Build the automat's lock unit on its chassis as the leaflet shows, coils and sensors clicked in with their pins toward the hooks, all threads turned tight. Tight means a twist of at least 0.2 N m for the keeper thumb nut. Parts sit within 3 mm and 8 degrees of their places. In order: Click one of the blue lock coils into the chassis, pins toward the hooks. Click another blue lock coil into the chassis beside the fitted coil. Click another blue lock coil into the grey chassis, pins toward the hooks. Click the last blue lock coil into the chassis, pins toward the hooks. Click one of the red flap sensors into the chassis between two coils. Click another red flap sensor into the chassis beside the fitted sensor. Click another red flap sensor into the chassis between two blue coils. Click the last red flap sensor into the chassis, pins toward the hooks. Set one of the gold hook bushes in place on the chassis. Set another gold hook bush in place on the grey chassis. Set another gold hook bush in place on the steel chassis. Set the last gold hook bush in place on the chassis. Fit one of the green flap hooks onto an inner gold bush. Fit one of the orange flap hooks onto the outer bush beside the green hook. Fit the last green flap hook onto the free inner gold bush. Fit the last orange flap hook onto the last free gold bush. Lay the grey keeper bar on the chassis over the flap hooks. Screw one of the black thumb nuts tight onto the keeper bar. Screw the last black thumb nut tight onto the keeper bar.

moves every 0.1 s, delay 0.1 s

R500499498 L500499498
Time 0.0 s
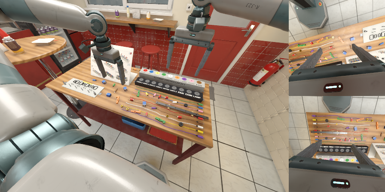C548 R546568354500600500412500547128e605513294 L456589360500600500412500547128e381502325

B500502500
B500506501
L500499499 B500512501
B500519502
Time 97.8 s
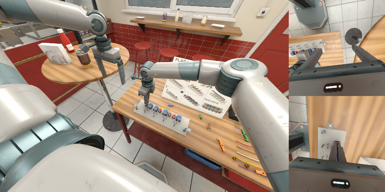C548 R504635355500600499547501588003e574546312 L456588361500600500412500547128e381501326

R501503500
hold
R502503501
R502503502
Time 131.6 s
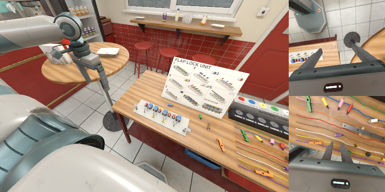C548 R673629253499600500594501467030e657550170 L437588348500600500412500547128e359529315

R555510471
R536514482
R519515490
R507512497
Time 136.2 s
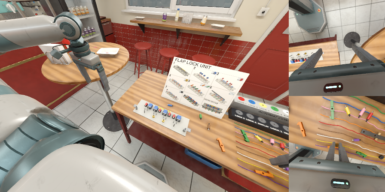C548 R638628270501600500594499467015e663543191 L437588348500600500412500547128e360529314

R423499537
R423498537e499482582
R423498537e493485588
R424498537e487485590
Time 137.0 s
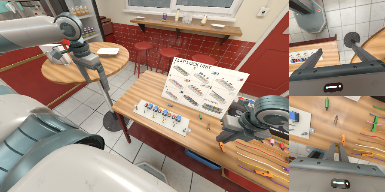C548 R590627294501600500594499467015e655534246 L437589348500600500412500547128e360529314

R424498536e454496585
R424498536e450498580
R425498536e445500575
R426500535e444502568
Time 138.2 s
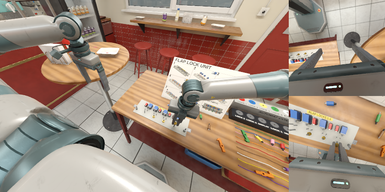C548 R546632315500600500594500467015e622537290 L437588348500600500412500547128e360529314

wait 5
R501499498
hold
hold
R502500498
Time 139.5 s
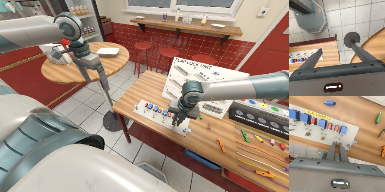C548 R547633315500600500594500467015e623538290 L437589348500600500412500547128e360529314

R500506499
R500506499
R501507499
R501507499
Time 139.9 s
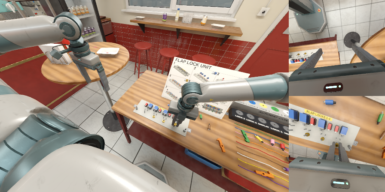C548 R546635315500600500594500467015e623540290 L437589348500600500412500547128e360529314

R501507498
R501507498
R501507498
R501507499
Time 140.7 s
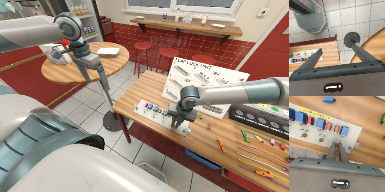C548 R547640315500600500594500467015e623543291 L437589348500600500412500547128e360529314

R501503499
hold
hold
hold
R501500498500500500510
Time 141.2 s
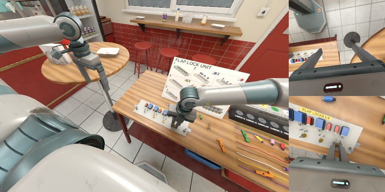C548 R547641315500600500594500467015e623544291 L437589348500600500412500547128e360529314

R501500498500500500508
hold
hold
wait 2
R500499499
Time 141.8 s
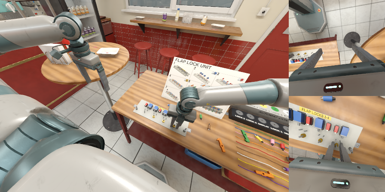C548 R547641315500600500594500467023e622544291 L437589348500600500412500547128e360529314

R500497499
R500491499
R500481499e501485498
R500469499e500477497
R500461499e501471495
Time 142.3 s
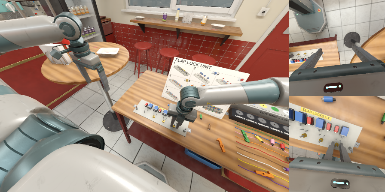C548 R546638315500600500594500467023e622540290 L437589348500600500412500547128e360529314

R500463498
R500471498
R501482498
R501491499
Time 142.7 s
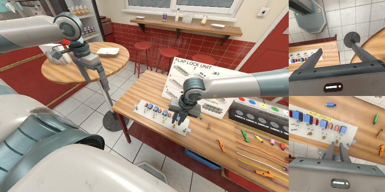C548 R547627315500600500594500467023e623533289 L437588348500600500412500547128e360529314

hold
hold
hold
B501499504
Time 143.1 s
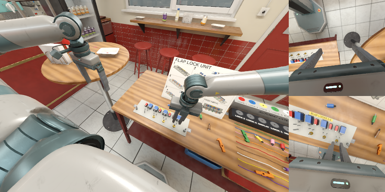C548 R547626315500600500594500467023e623533289 L437588348500600500412500547128e360529314

B506493516
B513484534
B519476551
B524470562
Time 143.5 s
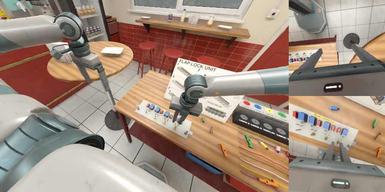C548 R547626315500600500594500467023e624533285 L438589348500600500412500547128e361528317

B526467568
B527467569
B525471564
B521476554
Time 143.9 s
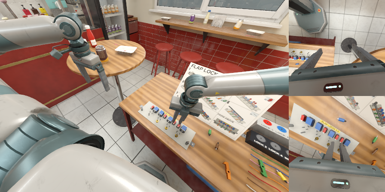C548 R546626315500600500594500467023e622533289 L437588348500600500412500547128e359529314

B514482539
B507490521
hold
hold
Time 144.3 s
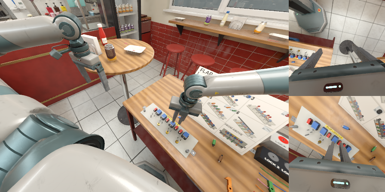C548 R546626315500600500594500467023e622533289 L437588348500600500412500547128e359530314

hold
hold
hold
hold
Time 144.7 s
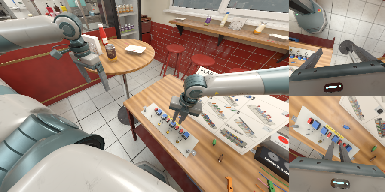C548 R547626315500600500594500467023e623533289 L437589348500600500412500547128e360529314

hold
hold
R500497499500500500507
R502489500
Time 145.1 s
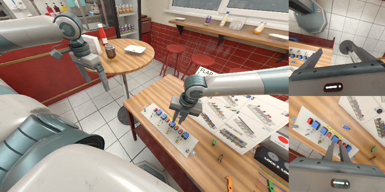C548 R547626315500600500594500467030e623533289 L437588348500600500412500547128e360529314

R505476502
R511458508
R518442513
R526430519
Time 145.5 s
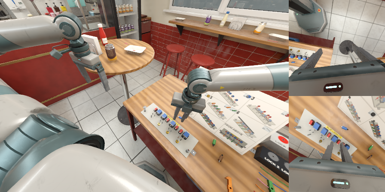C548 R550613318500600500594500467030e625527285 L437588348500600500412500547128e360529314

R530425523
R534422526e509463475
R534422526e505465478
R536422526e502467480
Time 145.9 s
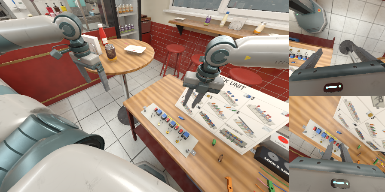C548 R559592326500600500594500467030e628515277 L437588348500600500412500547128e360529314

R539425525e501472482
R549433523
R561444519
R573461513
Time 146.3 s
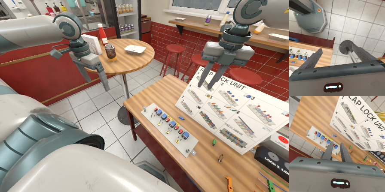C548 R576568335500600499594500467030e631507271 L437588348500600500412500547128e360529314

R582476508
R587488503
R589495501
R590498500e523513475
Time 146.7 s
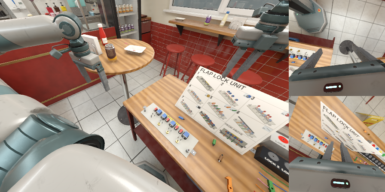C548 R603564337499600500594501467030e638510262 L437588348500600500412500547128e360529314

R590500500e519511479
R590502500
R589505498500499499500
R585516495501496499500
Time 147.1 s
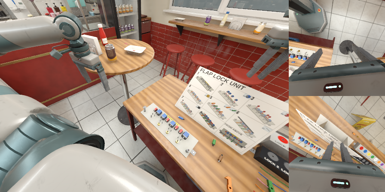C548 R627565338499600499594501467030e644514256 L437589348500600500412500547128e360530314

R579530490501493499500
R567548484501489499500
R555563480500486499500
R543572477500483499500
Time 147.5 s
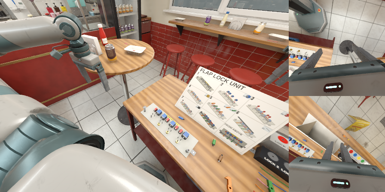C548 R650577334499600500597501477030e651523250 L437589348500600500412500547128e359530314

R536577476500482499500e519539476
R533578475501482499500e518539475
R532579474501482499500e515537477
R531579474501482500500
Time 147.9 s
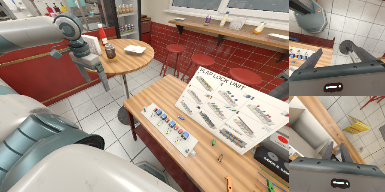C548 R661602327500600500600500496030e657535242 L437589348500600500412500547128e359530314

R530579475500482500500
R526573478500484500500
R521565482500487500500
R514550488
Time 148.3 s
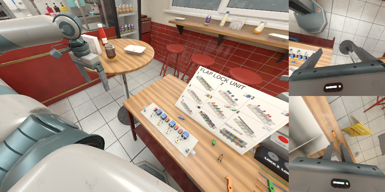C548 R670625321500600500599500515030e659546237 L437588348500600500412500547128e359529314

R508535493501495500500
R503521497
R500512498
R499505499500500499500
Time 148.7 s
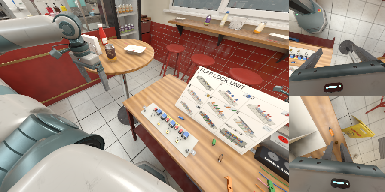C548 R672635319500600500598500519030e660551236 L437588348500600500412500547128e359529314

R499502499
hold
hold
R500506498
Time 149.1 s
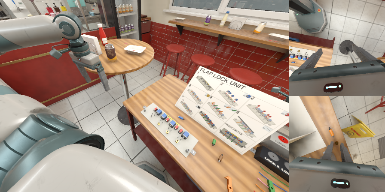C548 R672636319500600500598500519030e660551236 L437588348500600500412500547128e359529314

R499513497
R499517497
R500517498
R500512499
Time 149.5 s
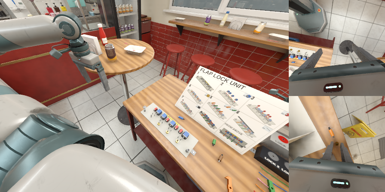C548 R672641318500600500598500519030e660554236 L437588348500600500412500547128e359529314

R500508499
hold
hold
hold
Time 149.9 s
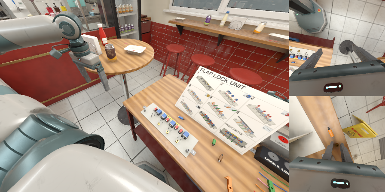C548 R672642319500600500598500519030e660555236 L437588348500600500412500547128e359529314

R500499499500500500470
hold
hold
hold
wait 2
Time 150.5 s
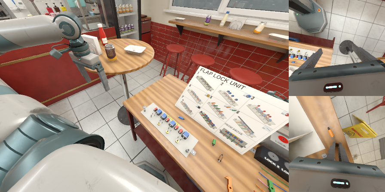C548 R672642318500600500598500519014e660555237 L437588348500600500412500547128e359529314

R499489499
R499477499
R500456499500498500500e501479497 Le501497501
R500439499500496500500e500470497
R500425499500491500500
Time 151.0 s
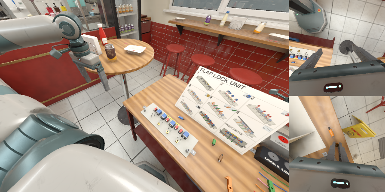C548 R672635318500600500598500520014e660550235 L437588348500600500412500547128e359529314

R499418498500487501500
R499414498500483501500
R499413498500482500500
R500413499499481500500
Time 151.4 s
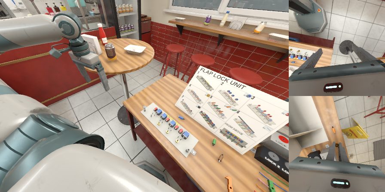C548 R672605319500600501593500536014e660538234 L437588348500600500412500547128e359529314

R499414499499481500500
R495414499499480500500e490462513
R488417500500479500500e489462512
R470427501500477500500e489465510
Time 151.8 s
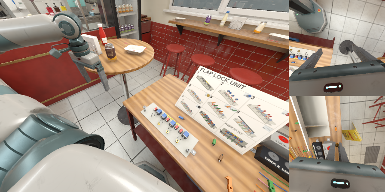C548 R671579319500600500584500555014e657527236 L437588348500600500412500547128e359529314

R451442503500476500500e489471509
R433462504500476500500
R423479505500478500500
R417491506499480500500
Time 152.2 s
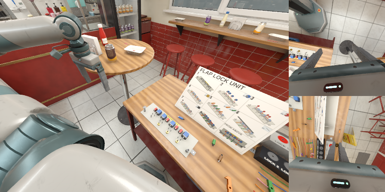C548 R656565320500600501569499573014e654519238 L437588348500600500412500547128e359529314

R415498506499481501500
R414500506500481501500e489491523
R413500506500480501500
R413500505500480501500
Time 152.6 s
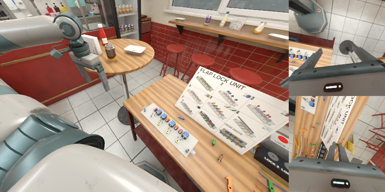C548 R630563322501600500552499586014e651516243 L437588348500600500412500547128e360529314

R412500505500481501500
R413501506500481501500
R413502506500481501500e474489541
R414506506500480501500e471491544
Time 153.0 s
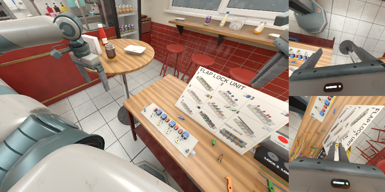C548 R599564324501600500530499596014e645513255 L437588348500600500412500547128e360529314

R415512505500480501500e469494545
R419523505500480501500e469503547
R423534505500480502500e469510547
R430545505500480501500
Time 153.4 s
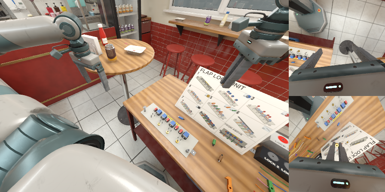C548 R576568326501600500511500599014e635512269 L437589348500600500412500547128e360529314

R434552504500480501500
R437556504500480501500
R438558504500481501500
R438559503500481501500
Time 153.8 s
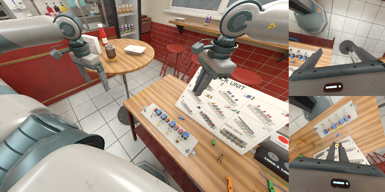C548 R553587328501600500486500599014e624520283 L437588348500600500412500547128e360529314

R439560503500481501500
R439560503501480501500e456535541
R439559504501480501500
R439559504501480501500
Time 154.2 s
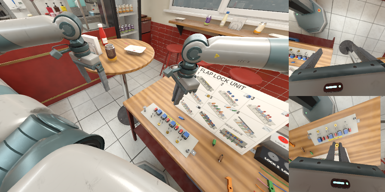C548 R533606329501600499465501594014e611531297 L437589348500600500412500547128e360529314

R441558504501482501500
R448555503501484501500
R458549502501487500500
R473538500501491500500
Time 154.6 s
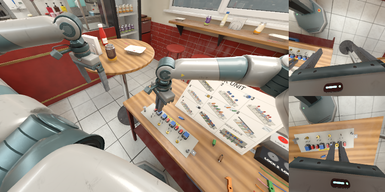C548 R516624330500600500449501586014e596543306 L437589348500600500412500547128e360529314

R486528499
R495517499
R499511499
R500505499500500501500
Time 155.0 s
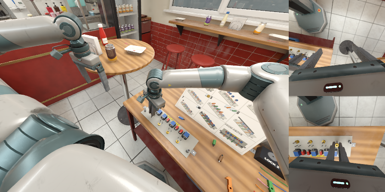C548 R512632330501600500445500583014e592548307 L437589347500600500412500547128e360529314

hold
hold
hold
hold
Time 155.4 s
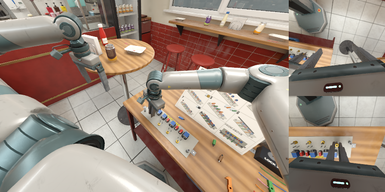C548 R512633330500600500445500583014e593549307 L437589348500600500412500547128e360529314

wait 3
R500500498
R500502498
R500504498
R500506498
R500507499
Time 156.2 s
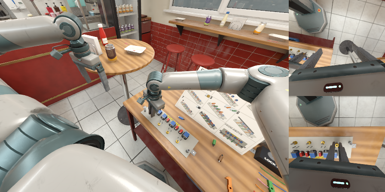C548 R512634330500600500445500583014e593550307 L437589348500600500412500547128e360529314

R500507499
R500507499
R501506498
R501507498
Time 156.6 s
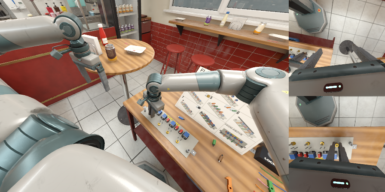C548 R512636330500600500445500583014e592551307 L437589348500600500412500547128e360529314

R501507498
R500507499
R500507499
R500506499
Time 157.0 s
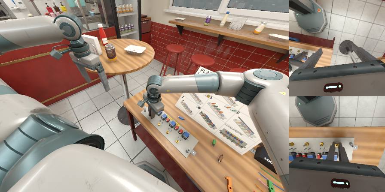C548 R512639330500600500445500584014e592553307 L437589348500600500412500547128e360529314

R500506499
R500506499
hold
hold
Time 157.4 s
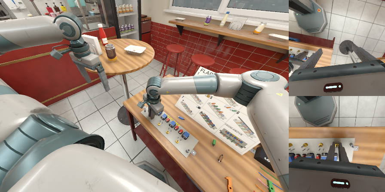C548 R512641330500600500445500584014e592554308 L437589348500600500412500547128e360529314

R501500498
hold
hold
hold
R500499499500500500510
